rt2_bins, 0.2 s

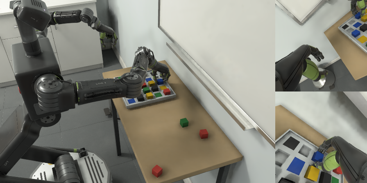R 627 18 798, 1 2 -100, 99 -11 1, 30, tips 14 22 125, 24 67 126, 6 67 126, -10 43 56, -22 42 51. L 442 339 912, 0 0 -100, -100 9 0, 37, tips 15 -21 124, 23 -73 125, 6 -73 125, -10 -41 66, -21 -39 59. Base. Camera 45 -1077 1669, 30 74 -61, 92 -40 -3

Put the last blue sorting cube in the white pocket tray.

0 126 118 140 128 128 128 154 129 128 128 129 131 128 128 131 128 128 128 131 128 126 130 128 128 128 128 128 128 157 128 128 128 128 128 128 128 128 128 128 128 128 128 128 128 128 128 128
